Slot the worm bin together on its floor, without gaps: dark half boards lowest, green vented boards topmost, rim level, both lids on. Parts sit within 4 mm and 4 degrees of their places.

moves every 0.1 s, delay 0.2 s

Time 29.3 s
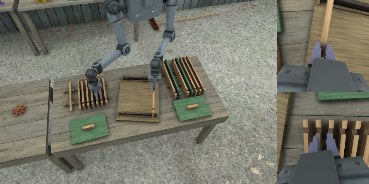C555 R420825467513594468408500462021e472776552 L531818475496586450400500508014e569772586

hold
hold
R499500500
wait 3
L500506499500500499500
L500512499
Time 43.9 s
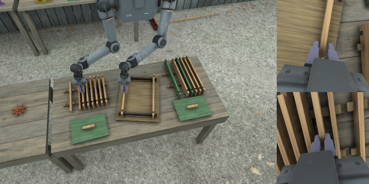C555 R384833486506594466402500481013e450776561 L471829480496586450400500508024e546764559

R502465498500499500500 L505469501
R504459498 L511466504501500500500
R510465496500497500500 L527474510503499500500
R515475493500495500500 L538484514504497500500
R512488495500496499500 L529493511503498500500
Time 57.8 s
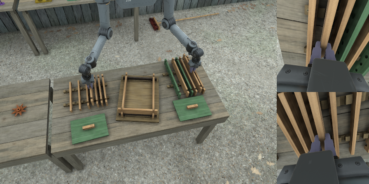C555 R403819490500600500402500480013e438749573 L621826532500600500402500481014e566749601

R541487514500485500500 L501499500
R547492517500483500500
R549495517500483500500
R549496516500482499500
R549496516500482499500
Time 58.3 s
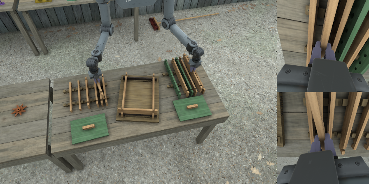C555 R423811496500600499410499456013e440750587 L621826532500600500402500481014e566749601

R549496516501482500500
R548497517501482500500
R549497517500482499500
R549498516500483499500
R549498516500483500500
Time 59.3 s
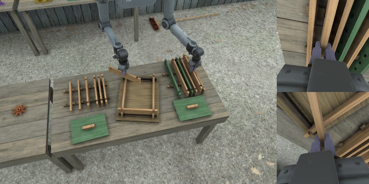C555 R477808514500600500458500409013e434749593 L621826532500600500402500481014e566749601

R544503515501483499500
R542506514501485499500
R531509510500489500500
R518511506500493500500
R507507503
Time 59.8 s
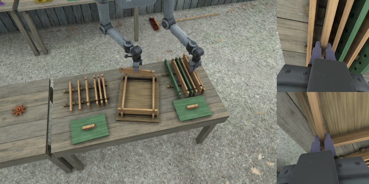C555 R502809521500600500488500401013e438750584 L621826532501600500402500481014e566749601

hold
hold
R500500499
R500501499
R501506500499500500500
R501512500
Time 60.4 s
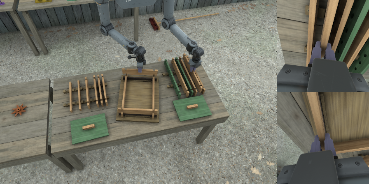C555 R505812522500600500492500400013e439750584 L621826532500600500402500481014e566749601

R500514500
R500513500
R500512500
R499512500
R499511499
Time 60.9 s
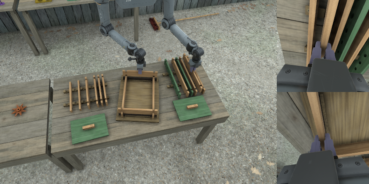C555 R505819522500600500492500400013e439750582 L621826532500600500402500481014e566749601

R500510500e503500501
R500506500
hold
hold
R501503501500500500510
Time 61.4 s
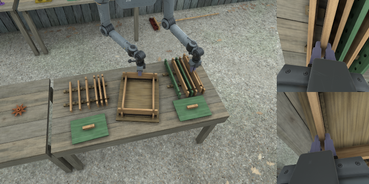C555 R505823522500600500492500400013e439750582 L621826532500600500402500481014e566749601

hold
hold
hold
R500499499
hold
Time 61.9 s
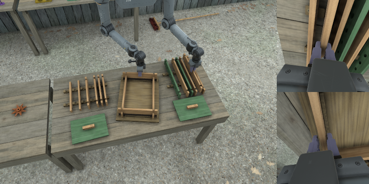C555 R505824523500600500492500400023e440750582 L621826532500600500402500481014e566749601

R500494500 L499494499
R500484500 L497483497
R499475499 L494475496
R496470498500502500500 L493474494500501500500
R486474496500506500500 L488479490500502500500
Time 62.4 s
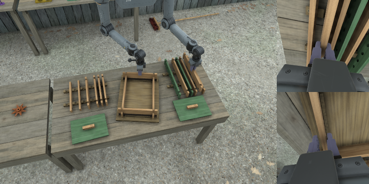C555 R505817522500600499492499400023e439750583 L620819530501600500402501481014e565749602

R472484490500511500500 L481486485500502500500
R461494486500515500500 L471491478500503500500
R456502484500518501500 L464493472500504500500
R456506484500518501500 L460493468500505500500
R456507483500518500500 L458493466500505501500
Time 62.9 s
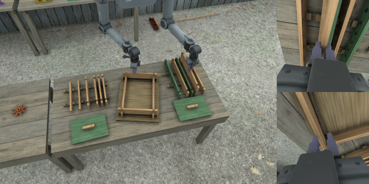C555 R489810517500600499470500405023e434749589 L607812521501600500401501486014e564749601

R456508484500518500500 L457493466500504501500
R456509484500518500500 L457493466500505500500
R456509484500518500500 L457494466500505500500
R456509483499518501500 L457494465499505501500
R456509483499518501500 L457493465499505501500
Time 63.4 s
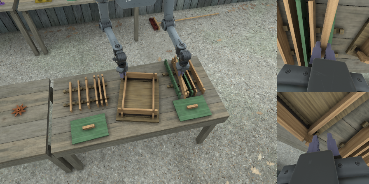C555 R464815509501600500439500421023e437749594 L583808503501600500400501495014e565748591

R455509483500518500500 L456493466500505500500
R456510484500518500500 L457493466500504500500
R457510484500518501500 L459493466500504500500
R456509484500518501500 L464494471500504501500
R455509483500518500500 L473495479499503501500
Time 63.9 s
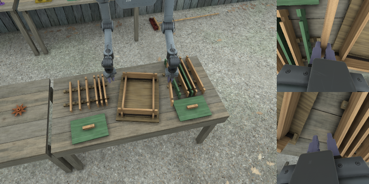C555 R440820500500600500416500446023e441749590 L559805485501600500400501504014e560744575

R456509484500517500500 L484497488499502500500
R458509485500517501500 L494499496500501500500
R464508487499515501500 L499499499
R474506490499511500500
R485504495500506500500
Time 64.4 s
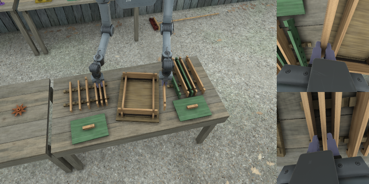C555 R416825492500600500403500476023e440750577 L551804479500600500400500507014e558741569

R494501498
hold
hold
R500500500 B500499500
B500490500
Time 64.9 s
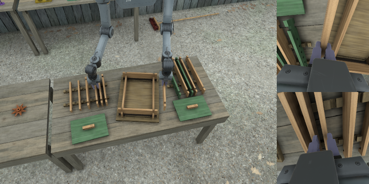C555 R412826491500600500402500481023e440749575 L551804479500600500400500507014e558741569

B500476500
B500463500
B500458500
B500464500
B500478500
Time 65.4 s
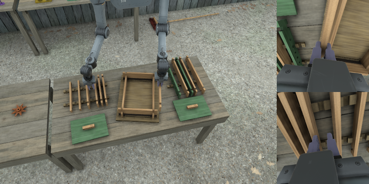C555 R398826488499600500402499481023e426749572 L536804476500600500400500508014e544741566

hold
hold
hold
hold
hold
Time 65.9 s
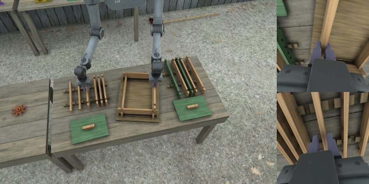C555 R394826487500600500402500481023e421749571 L532804475500600500400500507014e539741565

hold
hold
hold
hold
L499506500
L498513500
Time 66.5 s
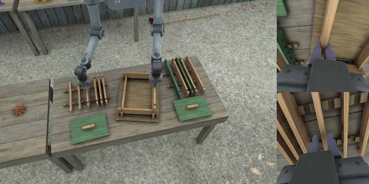C555 R393826487500600500402500481023e420749571 L532804475500600500400500507014e538741565

L498515500
L499513500
L500512500
L500512500
L500512500
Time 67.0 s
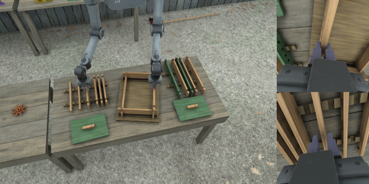C555 R393826487500600500402500481023e420749571 L531810475500600500400500507014e538741564

L500511500
L500506500
hold
hold
L500502501501500500510
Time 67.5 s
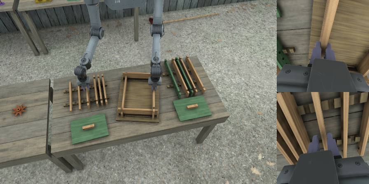C555 R393826487500600500402500481023e420749571 L531815475500600499400500508014e538740563

hold
hold
hold
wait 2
L500494500
L500483500
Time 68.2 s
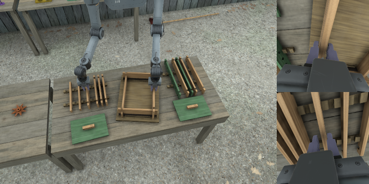C555 R393826487500600500402500481023e420749571 L531815475500600500400500508024e538740563

L502474500
L506469502499500500500
L517474505498499500500
L532487509497498500500
L544499513497497500500
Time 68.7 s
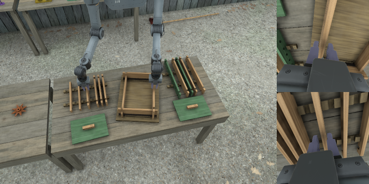C555 R393826487500600500402500481023e420749571 L533804475500600499400500507024e540742567

L549505516496496499500
L549508517495496499500
L549509519495497500500
L548509520496497500500
L547509522496496499500
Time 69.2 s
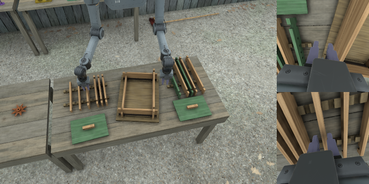C555 R393826487500600500402500481023e420749571 L558804483500600491400501501024e545746579

L546509523495496499500
L546508525495497499500
L545508527496497499500
L544508529496496499500
L542509530495496500500
